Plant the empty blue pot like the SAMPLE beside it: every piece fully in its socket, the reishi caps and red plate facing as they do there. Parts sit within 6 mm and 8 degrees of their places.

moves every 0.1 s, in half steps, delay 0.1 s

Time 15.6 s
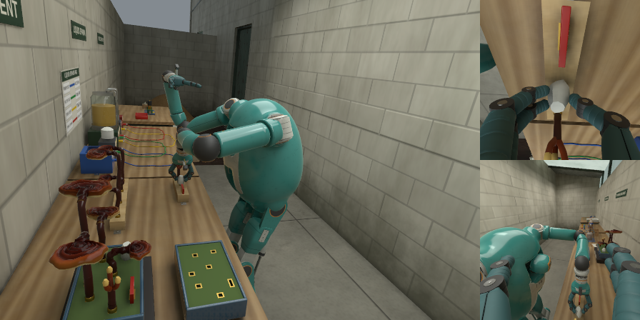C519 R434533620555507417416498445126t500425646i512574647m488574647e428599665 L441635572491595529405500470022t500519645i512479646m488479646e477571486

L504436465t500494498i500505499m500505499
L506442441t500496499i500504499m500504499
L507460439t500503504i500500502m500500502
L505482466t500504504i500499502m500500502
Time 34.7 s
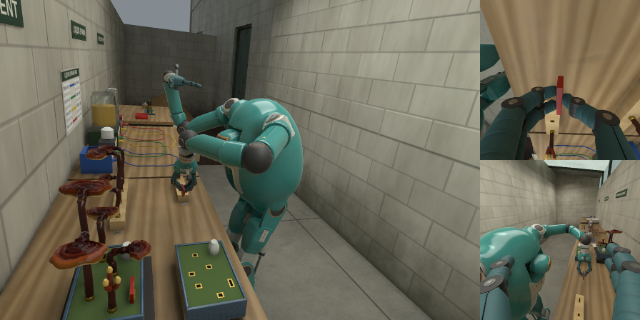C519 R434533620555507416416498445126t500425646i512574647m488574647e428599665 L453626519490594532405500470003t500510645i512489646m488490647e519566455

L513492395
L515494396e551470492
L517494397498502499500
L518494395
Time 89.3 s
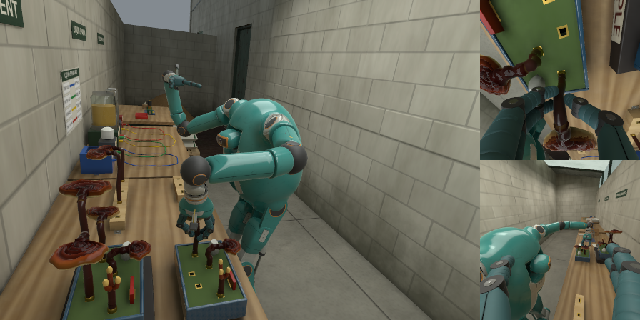C519 R434532620555507417416498445126t500425646i512574647m488574647e428599665 L478621433502594534400501501008t500514645i512490646m488487647e541563452

Lt500505499i500493500m500494499
Lt500514500i500485500m500485499
Lt500511501i500487501m500488500
hold
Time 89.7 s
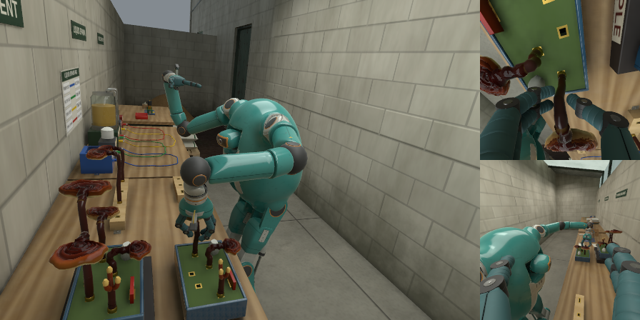C519 R434533620555507417416498445126t500425646i512574647m488574647e428599665 L478621433502594534400502501022t500520645i512483646m488481646e541563452

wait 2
Li500499500
hold
L501496498
L499492497
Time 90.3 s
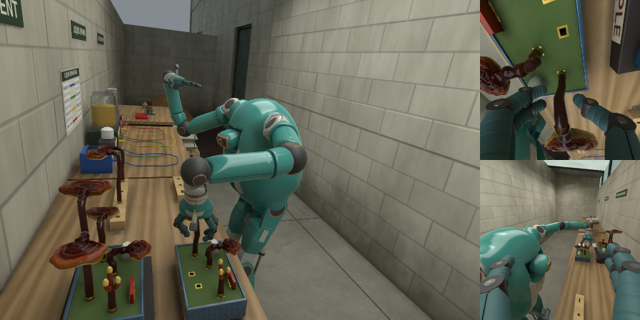C519 R434532620555507417416498445126t500425646i512574647m488574647e428599665 L478621433502594534400501501037t500527646i512474646m488473646e541563452

L498482495
L498470492
L496454495
L487444507500498500500
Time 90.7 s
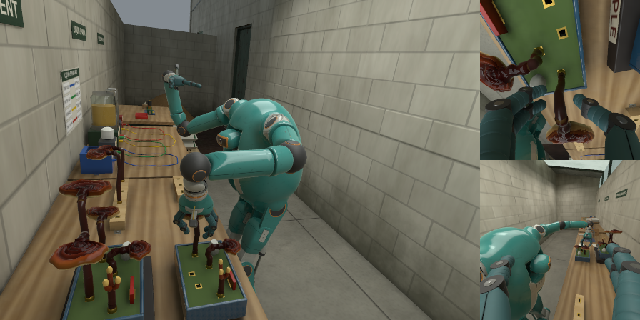C519 R434532620555507417416498445126t500425646i512574647m488574647e428599665 L478617432502594534400501501037t500527646i512474646m488473646e541562452

L475440527499494497500
L464442548498488496500
L455448567492480498500
L450458580487476499500
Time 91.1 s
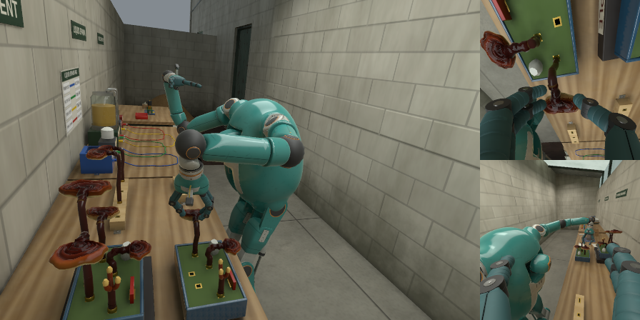C519 R434532620555507417416498445126t500425646i512574647m488574647e428599665 L473604437501594533400503496037t500527646i512473646m488473646e538558452

L448468588483474502500
L447478590481472505500
L444484590479472509500
L444490590480472512500
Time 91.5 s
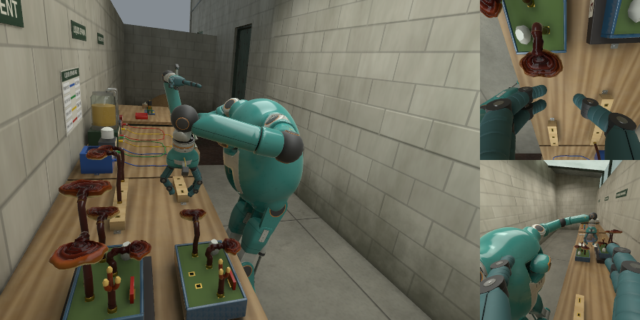C519 R434533620555507417416498445126t500425646i512574647m488574647e428599665 L461597455495598520403500477037t500528646i512473646m488473646e537555452

L444494590481472512500
L444496590484472516500
L443498589486472517500
L443502589490474517500
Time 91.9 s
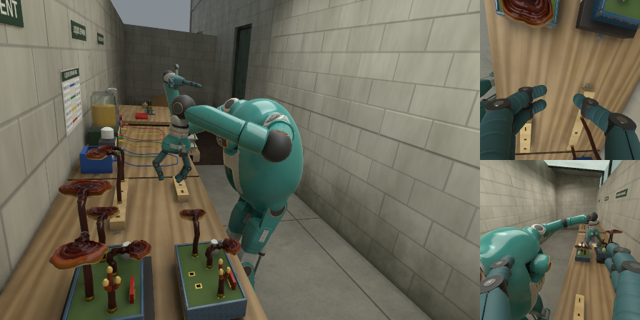C519 R434533620555507417416498445126t500425646i512574647m488574647e428599665 L448595475483599502410486458037t500528646i512473646m488473646e528556453

L443504589496474516500
L442504587501474514500
L440506586507474513500
L440508586512476511500
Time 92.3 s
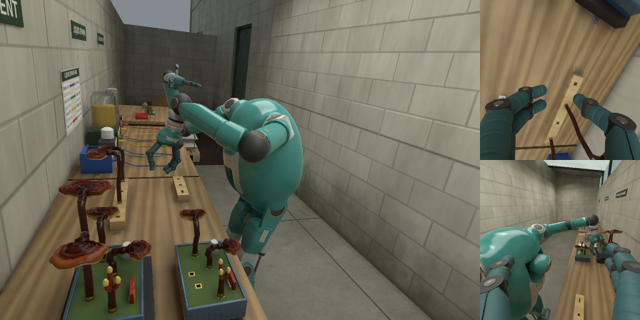C519 R434533620555507417416498445126t500425646i512574647m488574647e428599665 L435595494473596493423474443037t500528646i512473646m488473646e511559458

L441510584517478507500
L439510583519478504500
L439510583520476502500
L438510585518478501500
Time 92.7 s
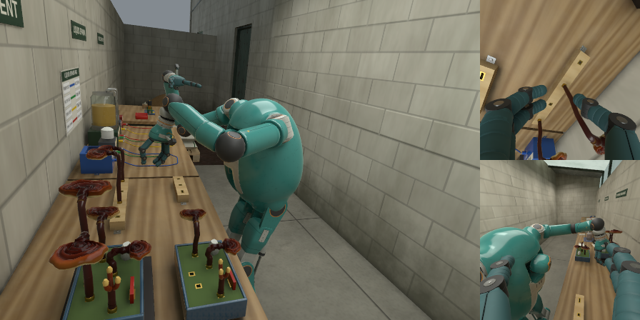C519 R434532620555507417416498445126t500425646i512574647m488574647e428599665 L421597513468595498436477427037t500528646i512473646m488473646e494563467

L438510585518478501500
L437508584516478500500
L438510582514476499500
L437510584513476498500
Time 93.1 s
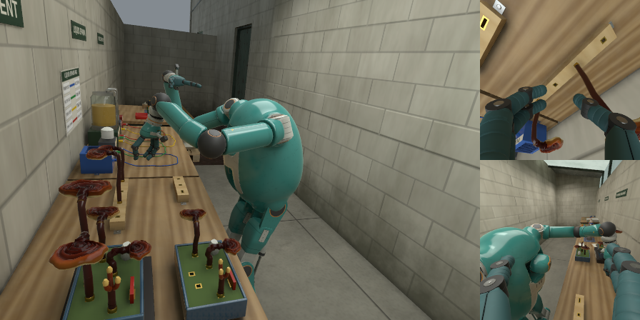C519 R434533620555507417416498445126t500425646i512574647m488574647e428599665 L407600532469595504450487415037t500528646i512473646m488473646e480566481

L437508584512478500500
L438506585510478499500
L439504583508476498500
L442504578507480499500
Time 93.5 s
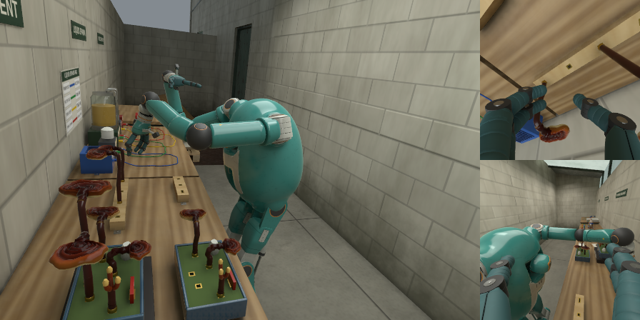C519 R434533620555507417416498445126t500425646i512574647m488574647e428599665 L394602550470595507466496406037t500528646i512473646m488473646e468565500

L451504566504486500500
L462504552503492502500
L472506533502496501500
L484510516
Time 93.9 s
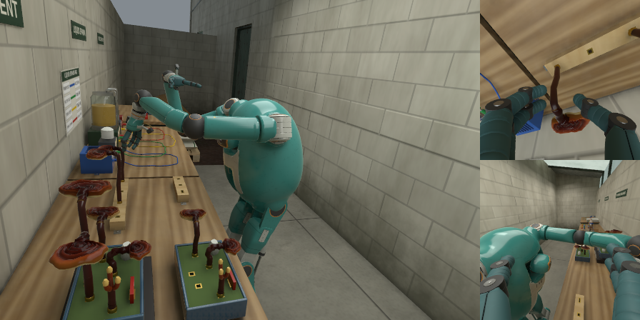C519 R434533621555507417416498445126t500425646i512574647m488574647e428599665 L383603565470595507477500403037t500528646i512473646m488473646e462561520

L493506508
hold
hold
hold
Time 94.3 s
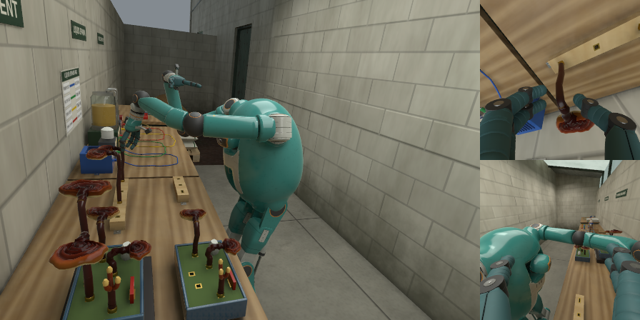C519 R434533620555507417416498445126t500425646i512574647m488574647e428599665 L381604568470595507477500403037t500528646i512473646m488473646e461561525

L489516499t500495500i500504500m500505500
L481532501
L480538503t500495500i500504500
L483534502t500495500i500504500m500505500
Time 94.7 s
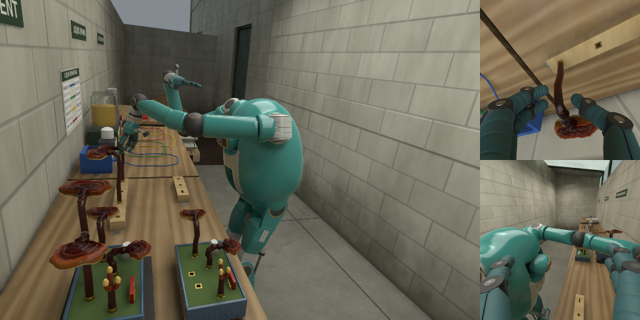C519 R434533620555507417416498445126t500425646i512574647m488574647e428599665 L378609568470595507477500403030t500523646i512476646m488477646e461562527

L488528500t500495500i500504500m500504500
L495518502t500495500i500504500m500505500
L497510501t500495500i500504500m500505500
Lt500495500i500504500m500505500
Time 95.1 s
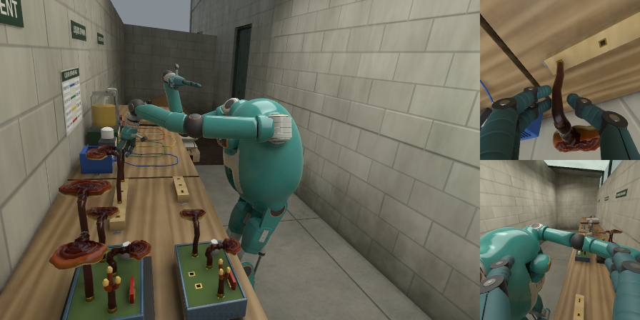C519 R434533620555507417416498445126t500425646i512574647m488574647e428599665 L376614568470595507477500403020t500518646i512481646m488482646e461564531

Lt500495500i500504500m500505500
Lt500495500i500504500m500505500
Lt500495500i500504500m500505500
Lt500497500i500504500m500502500
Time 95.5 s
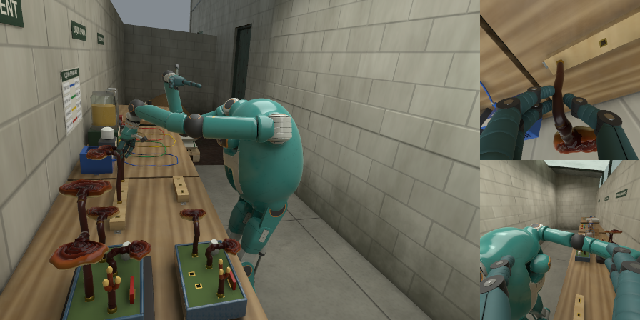C519 R434532620555507417416498445126t500425646i512574647m488574647e428599665 L376614568470595507477500403009t500512646i512485646m488487647e461564531

Lt500501500i500504501m500499500
Lt500497499i500501500m500503499
Lt500493497i500502499m500506498
L500500500t500491497i500503498m500507498
hold
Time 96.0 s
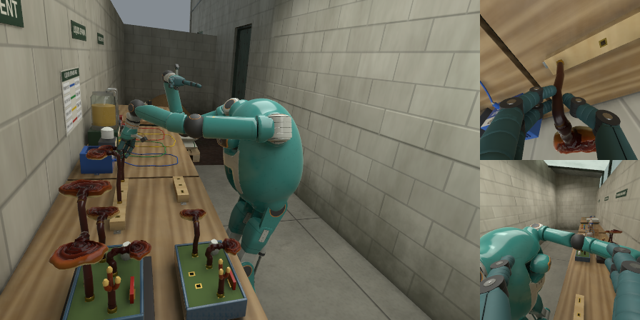C519 R434533620555507417416498445126t500425646i512574647m488574647e428599665 L376614568470595507477500403007t500511646i512487647m488487647e461564531

Li500505498
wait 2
L500486500
L500472500
L500458500
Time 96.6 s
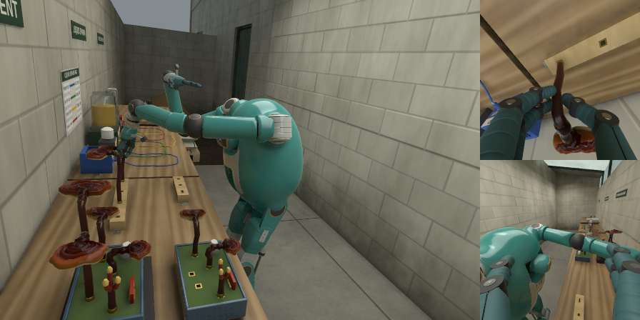C519 R434533620555507417416498445126t500425646i512574647m488574647e428599665 L376613568470595507477500403006t500510646i512487647m488487647e461563531

L504448498
L513448485
L525454468
L538460448500498500500
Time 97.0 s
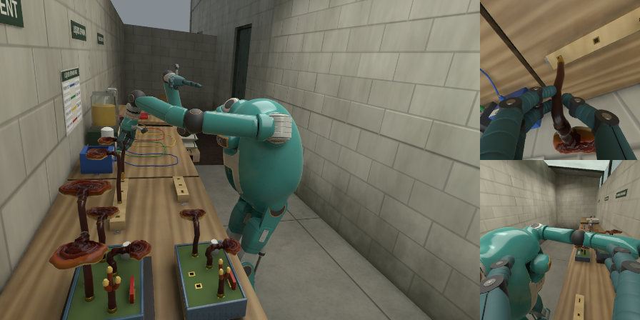C519 R434532621555507417416498445126t500425646i512574647m488574647e428599665 L377603567470595507477500403006t500510646i512487647m488487647e461558528

L549460434500496500500t500492497i500506498m500508497
L557464424501490498500t500491496i500507497
L558468418501482498500m500509497
L557474415503476499500
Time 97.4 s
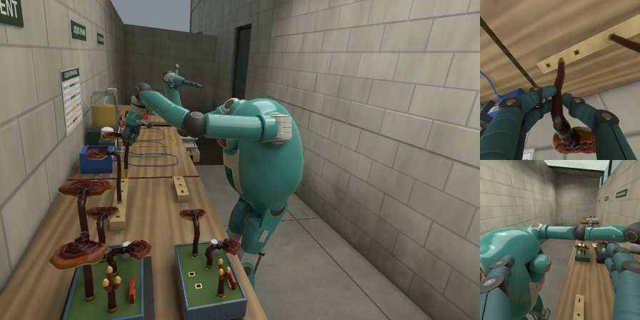C519 R434533620555507417416498445126t500425646i512574647m488574647e428599665 L387594553469595506481500402006t500510646i512487647m488487647e464558508

L557476415501474498500
L555478414501472498500
L554480413501472498500
L554486413501474498500
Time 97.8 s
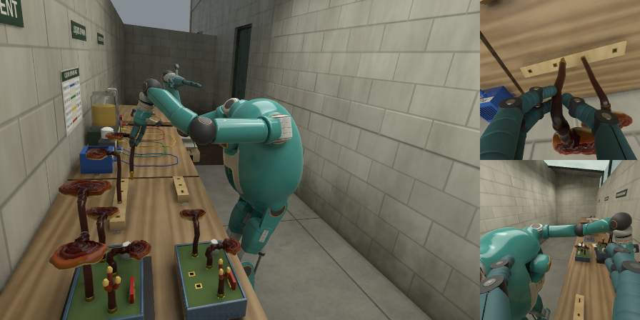C519 R434532620555507417416498445126t500425646i512574647m488574647e428599665 L400588534468595501501501400005t500510645i512487646m488488647e473558490

L552488412500474500500
L551490409500474500500e560484435
L551492409501474498500
L551494409501472498500
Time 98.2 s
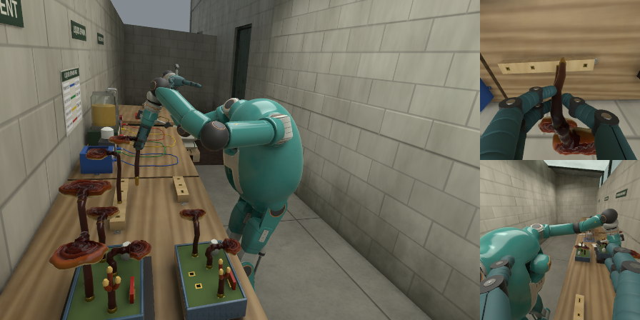C519 R434533620555507416416498445126t500425646i512574647m488574647e428599665 L411585515469595495521501402005t500510645i512487646m488488647e485557475

L551498409501472498500
L551500409500474500500
L551500409500474500500
L553502410500474500500
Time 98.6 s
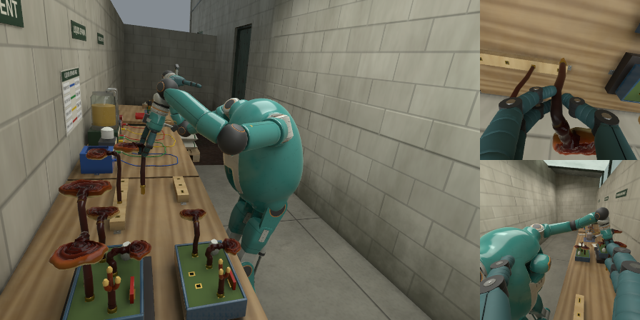C519 R434533620555507417416498445126t500425646i512574647m488574647e428599665 L423584494471595489541502409005t500510645i512487646m488488647e500557464

L553504410500474500500
L553506410500472500500
L552506412500472500500
L552508412501474498500
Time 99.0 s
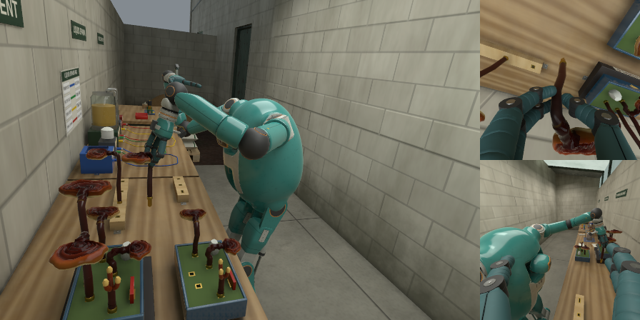C519 R434533620555507416416498445126t500425646i512574647m488574647e428599665 L435585474473595483558502419005t500510645i512487646m488488647e516556457

L553510410501474498500
L555510411500474500500
L556510412498474499500
L556510412500472500500
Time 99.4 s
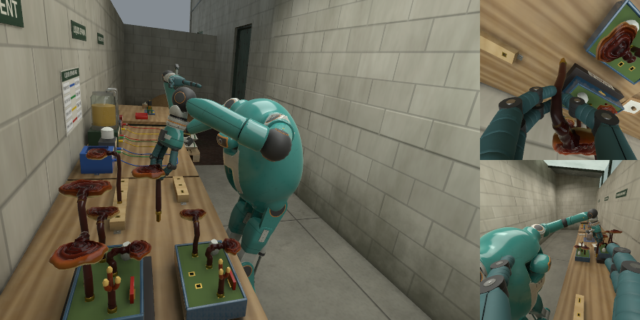C519 R434533620555507416416498445126t500425646i512574647m488574647e428599665 L447587455477595479574503432005t500510645i512487646m488488647e531554453

L555512414499472502500
L555512414499474502500
L557514415500474500500
L557514415500474500500
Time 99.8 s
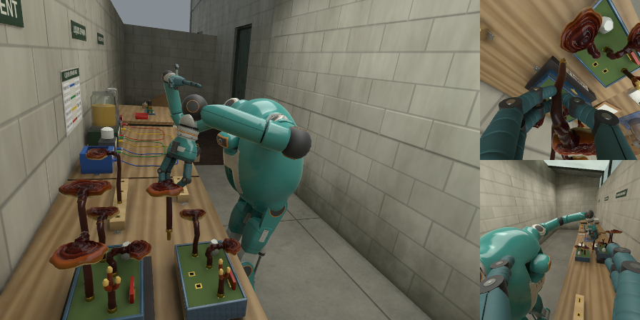C519 R434533620555507416416498445126t500425646i512574647m488574647e428599665 L460590435482595475586503449005t500510645i512487646m488488647e544551453

L557514415500474500500
L558514418500474500500
L556516421498478499500
L549514434497484501500
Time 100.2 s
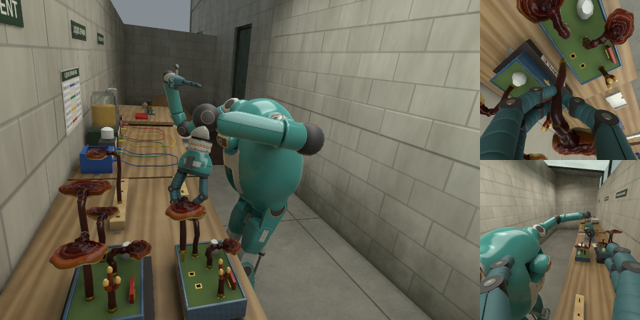C519 R434533620555507416416498445126t500425646i512574647m488574647e428599665 L473594417487595472594503467005t500510645i512487646m488488647e552548454

L539512446499490502500
L528510463500496500500
L518508476
L509504489
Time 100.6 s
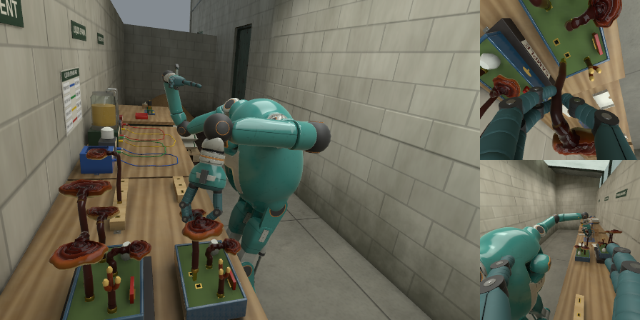C519 R434532620555507417416498445126t500425646i512574647m488574647e428599665 L482596405489595471597504475005t500510645i512487646m488488647e556546454

hold
L500500500
hold
hold
L502502505
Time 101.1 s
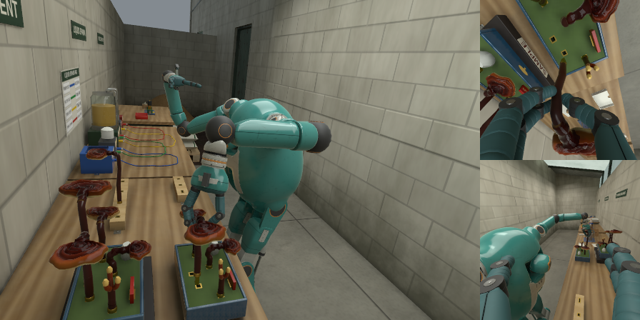C519 R434533620555507417416498445126t500425646i512574647m488574647e428599665 L483597403489595471597503475005t500510645i512487646m488488647e556546455

L504504509499500502500t500492497m500509496
L506504510
L504504509
L502506508
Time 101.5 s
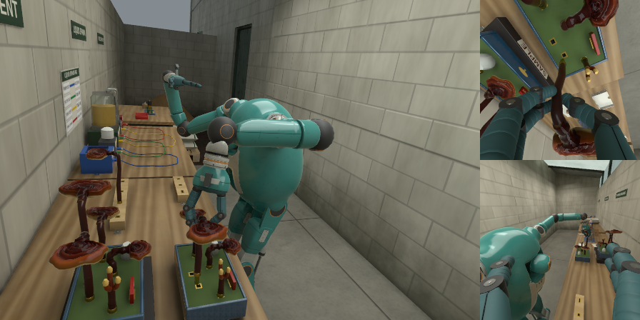C519 R434532620555507417416498445126t500425646i512574647m488574647e428599665 L484598405489595470597504475005t500510646i512487646m488488647e558545455

L503506506499500502500
L504508505
L502508505
L501508503
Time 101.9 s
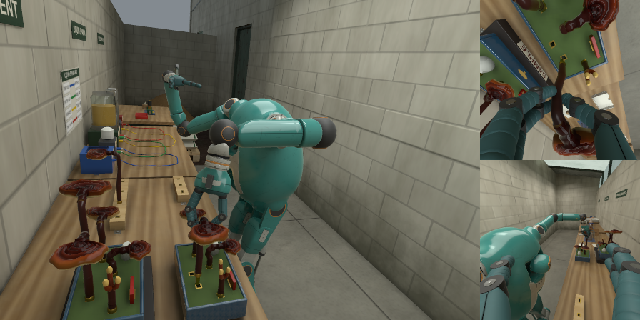C519 R434532620555507417416498445126t500425646i512574647m488574647e428599665 L485600406488595470597504475005t500510646i512487646m488488647e560543456

L502508501
L502508501
L500508500
L500508500
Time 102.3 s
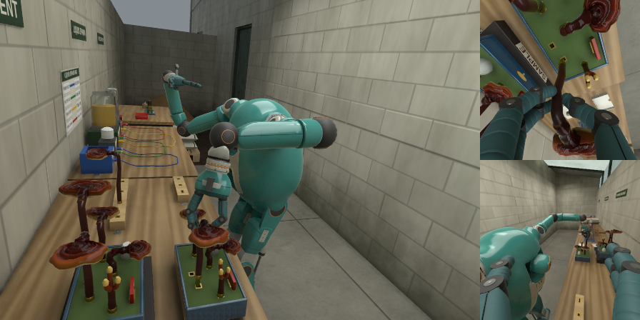C519 R434532620555507417416498445126t500425646i512574647m488574647e428599665 L485601406488595470597505475005t500510646i512487646m488488647e560543456

L500512500
L500514500
L500500500
hold
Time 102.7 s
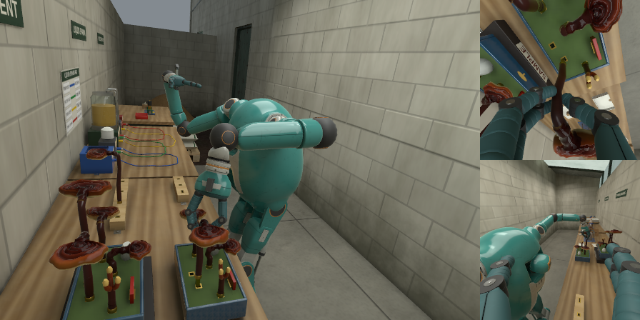C519 R434533621555507417416498445126t500425646i512574647m488574647e428599665 L485602407487594469597505475005t500510646i512487646m488489646e560543456

hold
hold
hold
hold
L500492500
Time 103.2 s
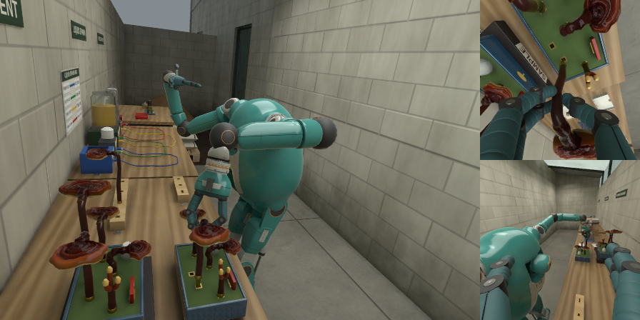C519 R434532620555507417416498445126t500425646i512574647m488574647e428599665 L485601406488595470597505475005t500510646i512487646m488489646e560543456

L500486500
L499484493501506498500
L498486487506510497500
L497492485
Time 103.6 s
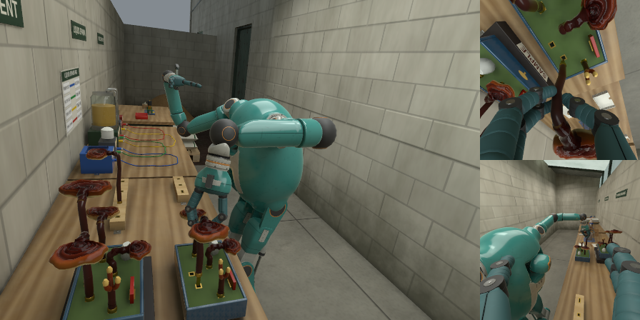C519 R434532621555507417416498445126t500425646i512574647m488574647e428599665 L485599405488595471596504472005t500510646i512487646m488489646e560543456

L496498486501502498500
L498498492
hold
hold
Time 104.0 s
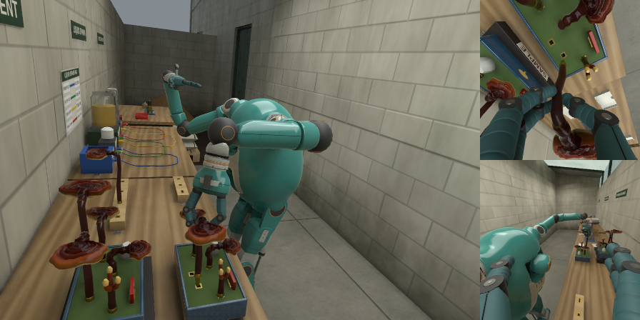C519 R434533620555507417416498445126t500425646i512574647m488574647e428599665 L484598403488596473595504470005t500510646i512487646m488489646e557546455

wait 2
L500502504
L501504510500498500500
L503504511500496500500
L501504510500496500500
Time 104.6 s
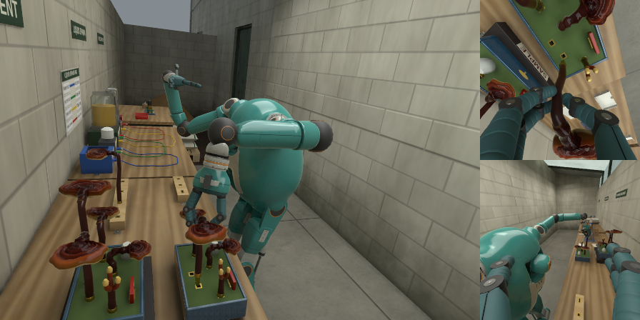C519 R434533620555507417416498445126t500425646i512574647m488574647e428599665 L484598404488596473596504471005t500510646i512487646m488489646e558545455

L501506507500496500500
L502508505
L502508505500498500500
L501508503
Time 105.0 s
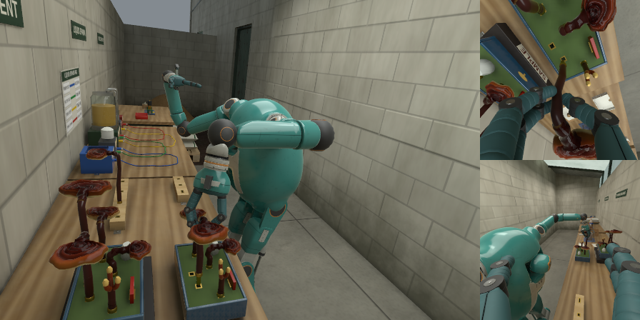C519 R434533620555507417416498445126t500425646i512574647m488574647e428599665 L485600406489596473596504474005t500510646i512487646m488489646e559545455

L502508501
L500510500
L500508500
L500508500
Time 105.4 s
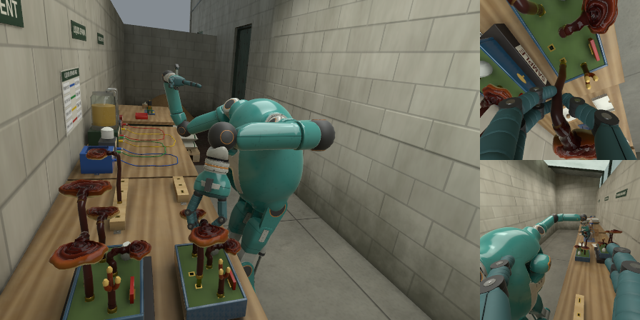C519 R434533620555507417416498445126t500425646i512574647m488574647e428599665 L485602406489596472597504474005t500510646i512487646m488489646e559545455

L500508500
L500508500
L499508502
L499510502t500491495i500506498m500507497
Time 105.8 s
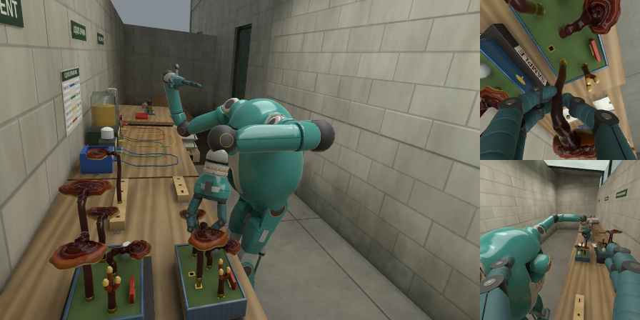C519 R434533620555507417416498445126t500425646i512574647m488574647e428599665 L485604406489596472597504474005t500510646i512487646m488489646e559545455

L500510500
L500510500
L500512500
L500512500
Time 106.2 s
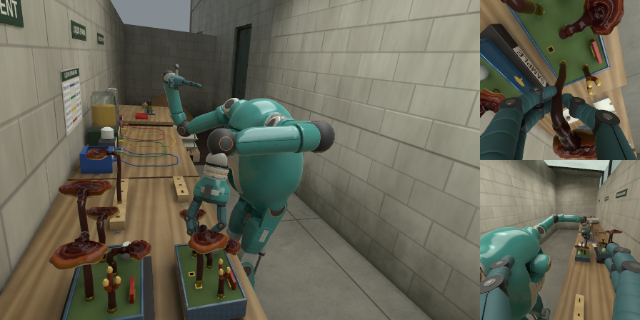C519 R434533620555507417416498445126t500425646i512574647m488574647e428599665 L485606406489596472597504474005t500510645i512487646m488489646e559546455

L500510500
L500510500
L500512500
L500512500
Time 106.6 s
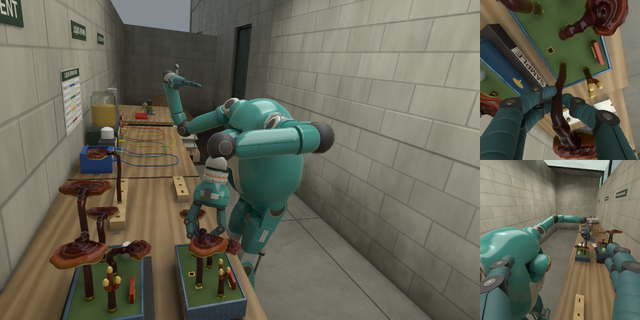C519 R434533620555507417416498445126t500425646i512574647m488574647e428599665 L485608406489596472597504474005t500510645i512487646m488489646e559546455

L500510500
L500512500
L500500500
hold
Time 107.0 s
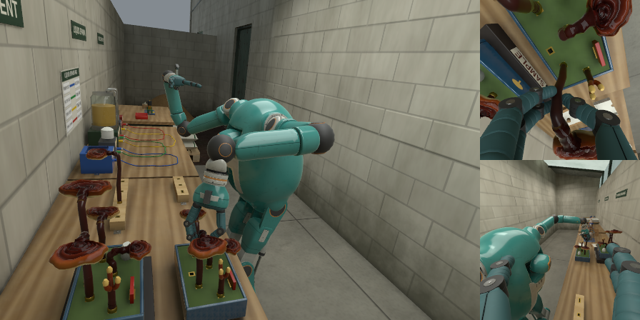C519 R434533621555507417416498445126t500425646i512574647m488574647e428599665 L485609406489595472597504474005t500510645i512487646m488489646e559547455

hold
hold
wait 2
Lt500494498i500505499m500505499
Lt500498499i500502499m500502499
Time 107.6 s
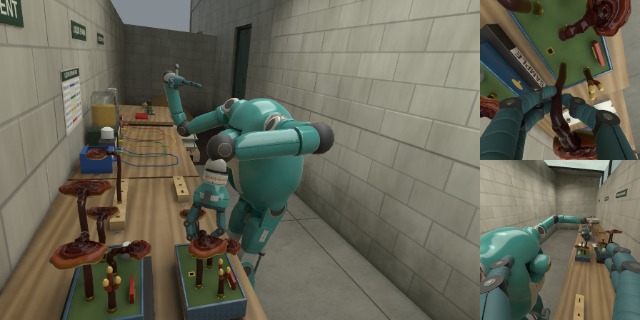C519 R434532620555507417416498445126t500425646i512574647m488574647e428599665 L485609406489596473597504474005t500510645i512487646m488489646e559547455

L500502500t500501500i500499500m500499500
Lt500502500i500498500m500498500
Lt500503500i500496500m500497500
Lt500504500i500495500m500496500
